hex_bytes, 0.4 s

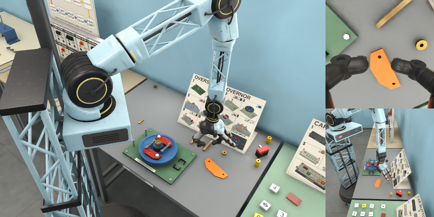R 232 1060 938, 0 100 0, 99 0 16, 31, tips 0 -28 158, 30 125 157, 0 27 160, -30 122 159. Base. Camera 1151, 0 66 75, 100 0 0

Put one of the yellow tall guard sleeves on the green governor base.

5EFC1C84E800800800CA3800800800800800800800800800800800800800800800
